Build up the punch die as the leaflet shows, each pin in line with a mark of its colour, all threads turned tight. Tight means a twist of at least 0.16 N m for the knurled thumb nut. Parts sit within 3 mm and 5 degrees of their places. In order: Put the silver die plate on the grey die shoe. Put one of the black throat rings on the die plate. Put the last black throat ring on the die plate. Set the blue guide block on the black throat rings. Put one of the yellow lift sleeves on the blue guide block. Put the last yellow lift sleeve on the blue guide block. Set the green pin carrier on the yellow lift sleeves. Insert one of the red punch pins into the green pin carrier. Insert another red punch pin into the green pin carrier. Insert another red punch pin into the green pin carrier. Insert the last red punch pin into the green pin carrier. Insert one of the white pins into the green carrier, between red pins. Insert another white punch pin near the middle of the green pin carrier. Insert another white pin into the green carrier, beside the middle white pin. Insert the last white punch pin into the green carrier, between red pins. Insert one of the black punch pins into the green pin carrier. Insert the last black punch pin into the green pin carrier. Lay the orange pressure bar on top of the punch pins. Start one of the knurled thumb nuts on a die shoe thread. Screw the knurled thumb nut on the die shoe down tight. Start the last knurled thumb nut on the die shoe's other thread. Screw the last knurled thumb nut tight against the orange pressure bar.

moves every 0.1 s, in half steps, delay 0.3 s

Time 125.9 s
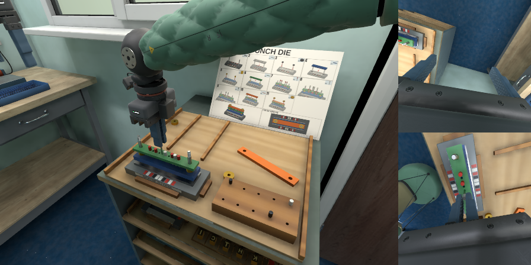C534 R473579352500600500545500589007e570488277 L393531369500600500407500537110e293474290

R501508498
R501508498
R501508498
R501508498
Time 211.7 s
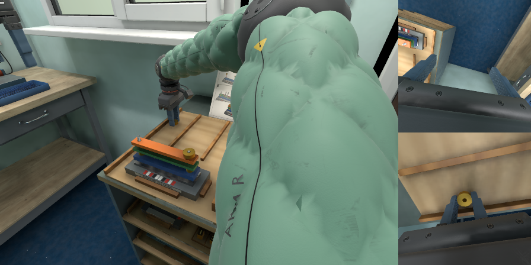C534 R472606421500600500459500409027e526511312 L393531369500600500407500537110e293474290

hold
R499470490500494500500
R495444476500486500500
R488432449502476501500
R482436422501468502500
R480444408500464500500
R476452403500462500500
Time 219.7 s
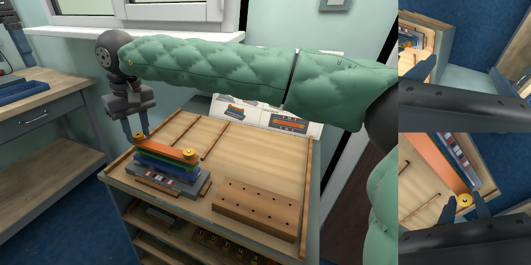C534 R457580361500600500424500435029e568532300 L393531369500600500407500537110e293474290

hold
R501496498502528499500e496494501
R501496498502560499500
R501496498500582500500
R501496498500596500500e492482500
R501496498500600500500
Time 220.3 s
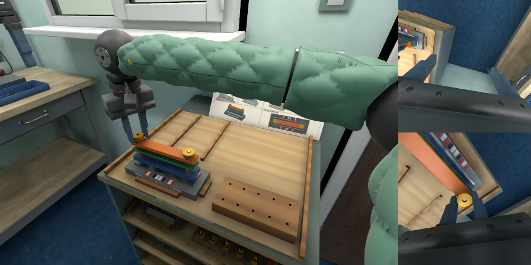C534 R457580361500600500415500447029e568531300 L393531369500600500407500537110e293474290

R501496498500602500500
R501496498500602500500e491476498
R501496498500604500500
R501496498502604499500
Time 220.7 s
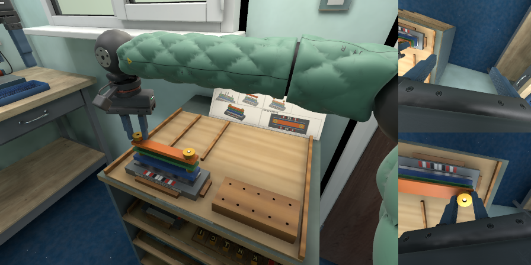C534 R457580361500600500401500516029e567527299 L393531369500600500407500537110e293474290

R501496498502604499500e489476499
R501496498500602500500
R501496498500604500500e487472498
R499496498500604500500
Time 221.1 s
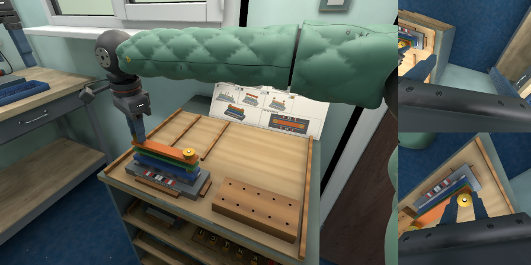C534 R457580361500600500441500581029e567520297 L393531369500600500407500537110e293474290

R499496498500604500500
R499496498500602500500e485470498
R499496498500602500500
R499496498500604500500
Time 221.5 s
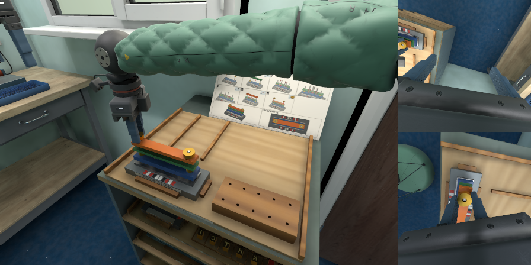C534 R457580360500600500516500599027e565513296 L393531369500600500407500537110e293474290

R500496500500602500500e480468495
R500496500500602500500
R500496500502602499500
R502494499502602499500
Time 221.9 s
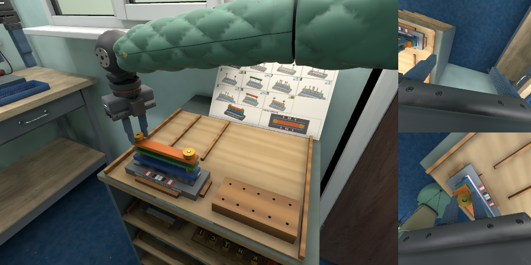C534 R457580360500600500581500559027e563506294 L393531369500600500407500537110e293474290

R502494499500604500500e473460493
R502494499500602500500
R502494499502604499500
R502494499501604498500
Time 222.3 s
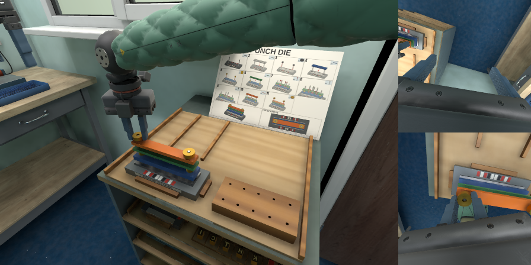C534 R457580360500600500599500486027e559497291 L393531369500600500407500537110e293474290

R502494499499604498500e458454491
R502494499500602500500
R502494499500598500500
R502494499500584500500
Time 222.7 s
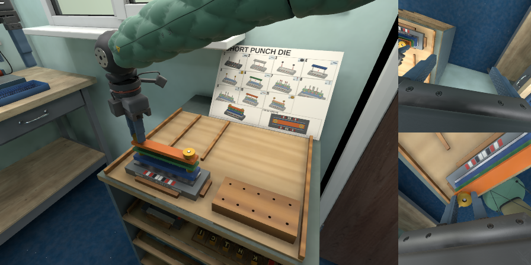C534 R457580360500600500559500420027e554486288 L393531369500600500407500537110e293474290

R502494499499566498500
R501494498499538498500
R501494498500512500511
hold
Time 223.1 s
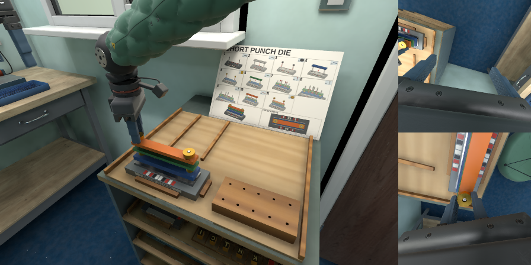C534 R457580360499600500496500400027e546476284 L393531369500600500407500537110e293474290

hold
hold
R501496498
hold
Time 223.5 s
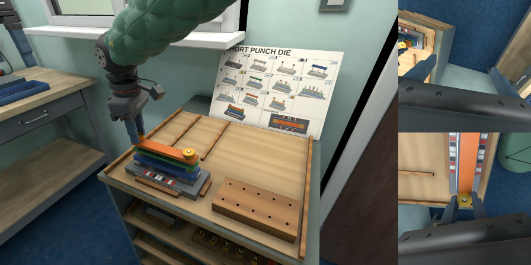C534 R457580361500600500485500401036e544473283 L393531369500600500407500537110e293474290

hold
R501498498502472499500
R501498498502442499500
R501498498500420500500
R501498498500404500500
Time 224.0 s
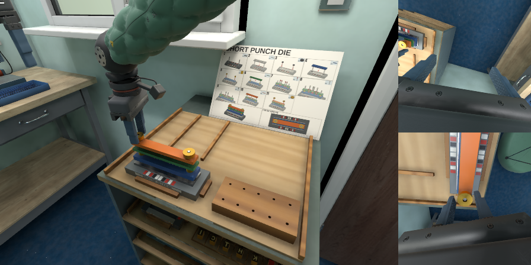C534 R457580361500600500488500401038e544473283 L393531369500600500407500537110e293474290

R501498498500398500500e529558527
R501498496500396500500
R499496496500398500500
R501496498500396500500
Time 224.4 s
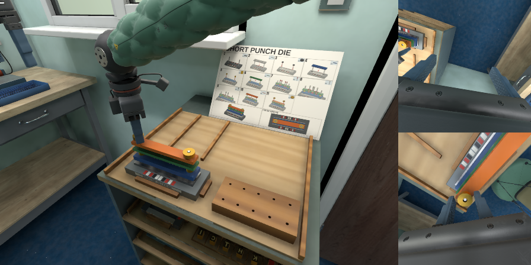C534 R457580361500600500551500414038e551482286 L393531369500600500407500537110e293474290

R501498498500396500500e519552524
R501498498500396500500
R499496498502398499500
R501498498501396502500e514552519
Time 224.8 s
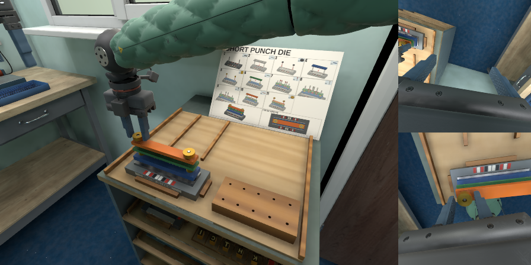C534 R457580361500600500597500476038e558493290 L392531369500600500407500537110e293474290

R501498496500396500500
R501498496500398500500
R501498498500398500500
R501498498500396500500e505544517
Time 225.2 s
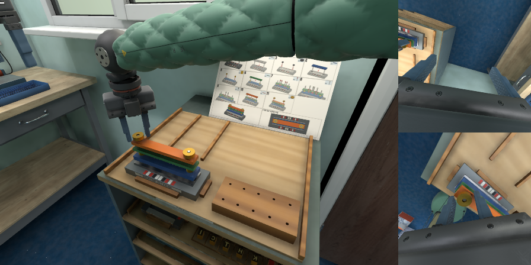C534 R457580361500600500585500552038e562502293 L393531369500600500407500537110e293474290

R499498498500398500500
R499498498500394500500
R501498498500394500500e504540513
R501496498501398502500
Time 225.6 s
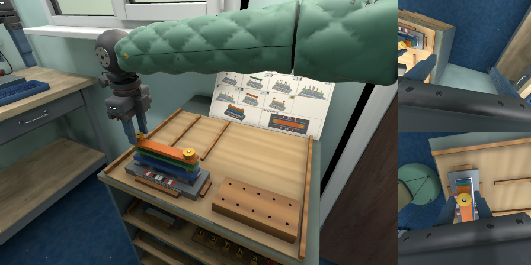C534 R457580361500600500525500597038e565511295 L393531369500600500407500537110e293474290

R501496498500396500500
R501498496500396500500e499536513
R501498498500398500500
R501498498500396500500
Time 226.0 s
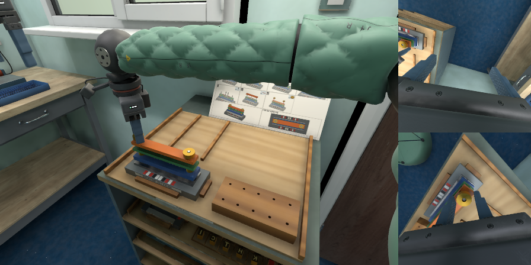C534 R457580361500600500448500585038e566518297 L393531369500600500407500537110e293474290

R501496498500398500500e497532511
R501496498500398500500
R501496498500412500500
R501498496500432500500
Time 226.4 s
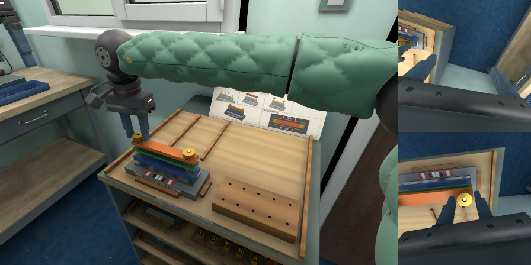C534 R457580361500600500403500524038e567525299 L393531369500600500407500537110e293474290

R501500498500464500500
hold
R499498498502498499500
R501498496502500499478
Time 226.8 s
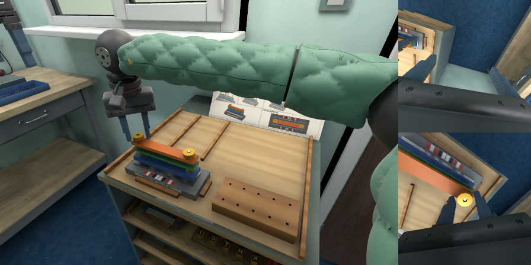C534 R457580360500600500406500466038e568530300 L393531369500600500407500537110e293474290

R501496496
R501496498e495500504
Re495500504
hold
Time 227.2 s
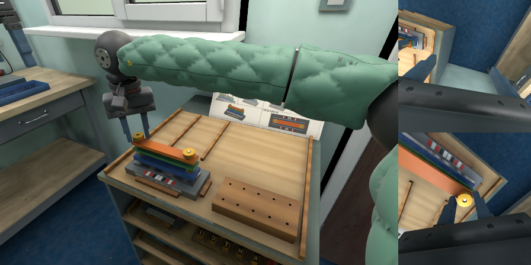C534 R457580360500600500407500464029e568531300 L393531369500600500407500537110e293474290

hold
hold
R501496498501528502500
R501496498501560502500
R501496498500582500500e494486500
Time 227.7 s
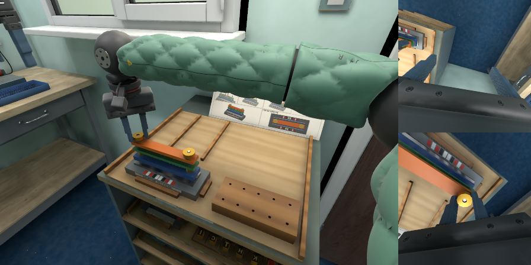C534 R457580360500600500407500464029e568530300 L393531369500600500407500537110e293474290

R501496498500596500500
R501496498500604500500
R501496498500604500500e491476498
R501496498500604500500
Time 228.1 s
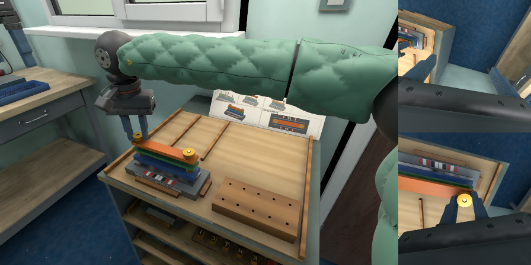C534 R457580360500600500401500511029e567527299 L393531369500600500407500537110e293474290

R501496498500602500500
R501496498500606500500e489474499
R501496498500604500500
R501496498500602500500
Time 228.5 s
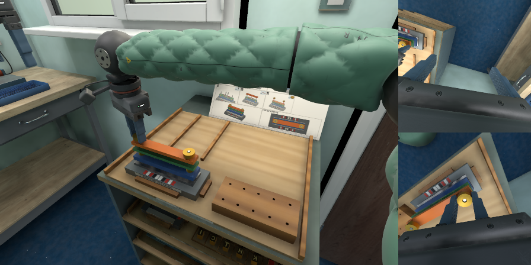C534 R457580360500600500438500578029e567522298 L393531369500600500407500537110e293474290

R501496498500604500500e487474498
R501496498500604500500
R501494498500604500500e482466497
R501494498500602500500
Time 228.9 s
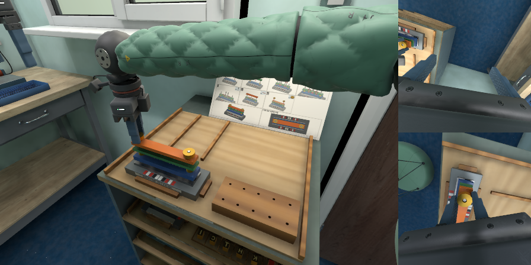C534 R457580360500600500512500599029e566515296 L393531369500600500407500537110e293474290

R501494498500604500500
R501494498500604500500e478466496
R501494498500602500500
R501494498500602500500
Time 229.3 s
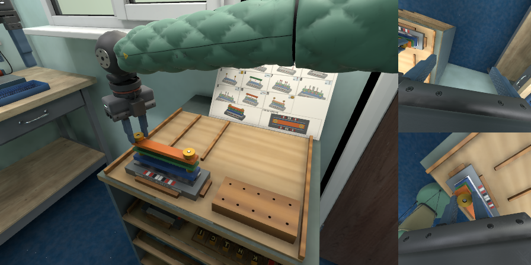C534 R457580361500600500579500561029e563507294 L393531369500600500407500537110e293474290

R501494498500604500500e472462496
R501494498500602500500
R501494498500604500500
R501494498500604500500e465460493
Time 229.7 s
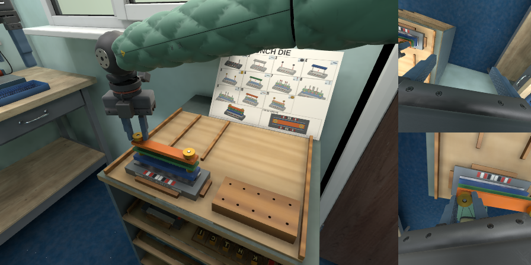C534 R457580361500600500599500487029e560498291 L393531369500600500407500537110e293474290

R501494498500604500500
R501494498500604500500
R501494498500602500500e456456492
R501494498500586500500
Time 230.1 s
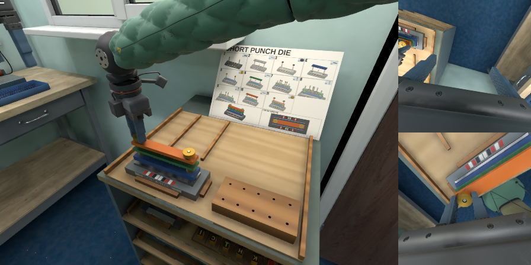C534 R457580360500600500561500421029e554487288 L393531369500600500407500537110e293474290

R501494498500566500500
R501494498500536500500
R501494498500514500510
R501494498500502500509
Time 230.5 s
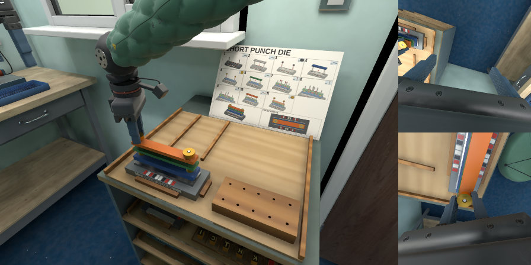C534 R457580360500600500491500400029e546475283 L392531369500600500407500537110e293474290

hold
hold
hold
hold
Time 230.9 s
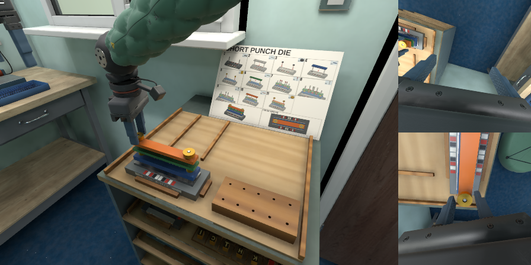C534 R457580361500600500485500401038e545474283 L393531369500600500407500537110e293474290

R499496498500472500500
R501496498500440500500
R503500497500418500500
R501498498500404500500
R501498498500398500500
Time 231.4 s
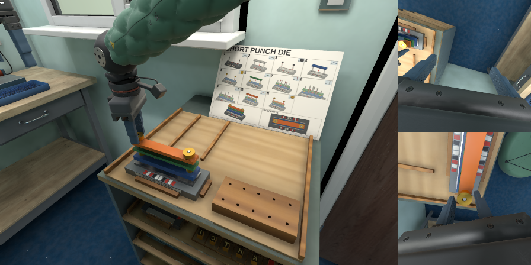C534 R457580361500600500500500400038e546476284 L392531369500600500407500537110e293474290

R499498498502398499500e524554524
R499498498502396499500
R501496496500398500500
R503496497500396500500
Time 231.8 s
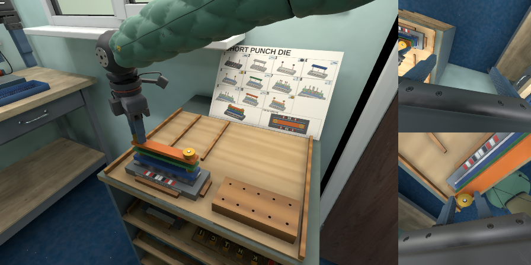C534 R457580361500600500567500426038e554486288 L393531369500600500407500537110e293474290

R501498498500396500500e514550521
R501498498500398500500
R499496498500398500500
R501498498500396500500e509548518
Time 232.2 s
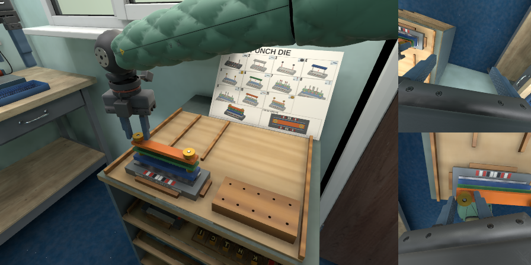C534 R457580361500600500600500495038e560497291 L393531369500600500407500537110e293474290

R501498498500398500500
R501496496501398502500
R501498498500394500500e507546517
R501498498500396500500
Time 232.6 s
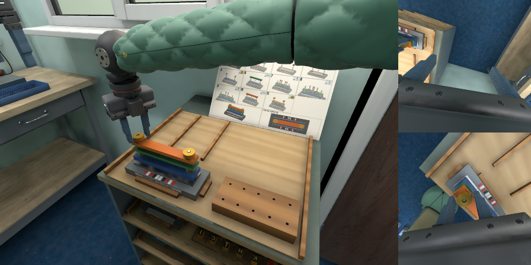C534 R457580361500600500574500567038e563506294 L393531369500600500407500537110e293474290

R499498498500396500500
R501500496500398500500e502540514
R501498498500396500500
R501496498500394500500
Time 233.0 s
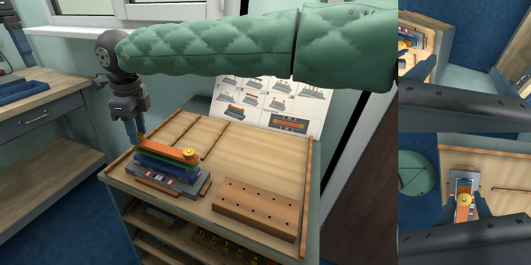C534 R457580361500600500504500600038e565514296 L393531369500600500407500537110e293474290

R501496498501394502500e499532511
R501498498500398500500
R501496498502398499500
R499498498500396500500
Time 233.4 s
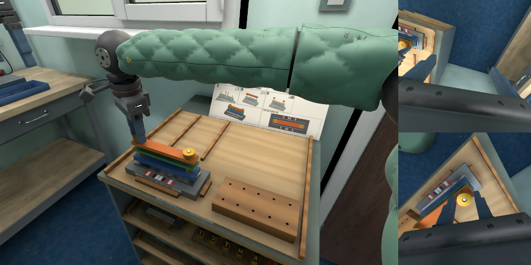C534 R457580361500600500432500573038e567522298 L393531369500600500407500537110e293474290

R501498498500400500500
R501498498500414500500e496524509
R501498496500434500500
R501498496500462500500
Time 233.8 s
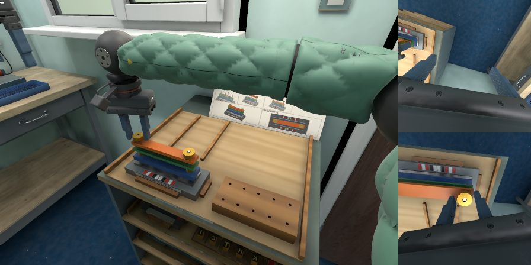C534 R457580361500600500400500503038e567527299 L393531369500600500407500537110e293474290

hold
hold
hold
R501496498500500500478
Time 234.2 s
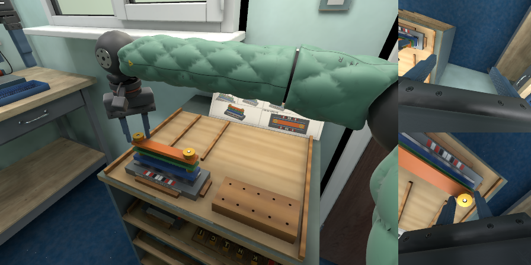C534 R457580360500600500407500463038e568531300 L393531369500600500407500537110e293474290

hold
R499498498
hold
hold
hold
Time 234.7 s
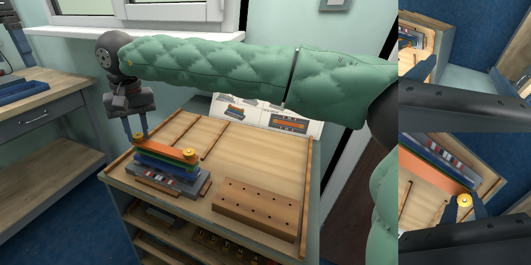C534 R457580360500600500407500463029e568531300 L393531369500600500407500537110e293474290

R501498498502528499500
R501498498502560499500
R501498498500582500500e494484500
R501498498500596500500
R501498498500602500500
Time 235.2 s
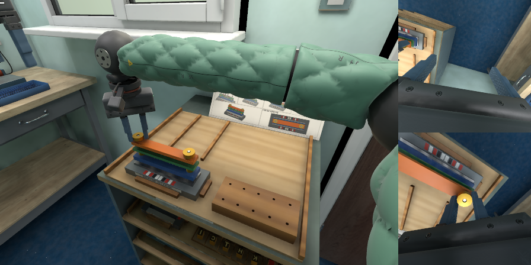C534 R457580360500600500403500478029e568530300 L393531369500600500407500537110e293474290

R501498498500604500500e491476498
R501498498500604500500
R501498498500604500500
R501496498500602500500
